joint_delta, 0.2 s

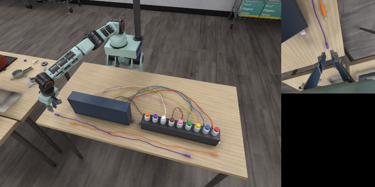R joints -5 72 -48 45 29 70 71, 695 -219 92, -1 -31 -95, 100 -5 0, 22. Torso joints 331. Base. Camera 1145 513 936, -63 -19 -75, -26 96 -3

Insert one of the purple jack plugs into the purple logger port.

R500505503502501492501500 B500500500
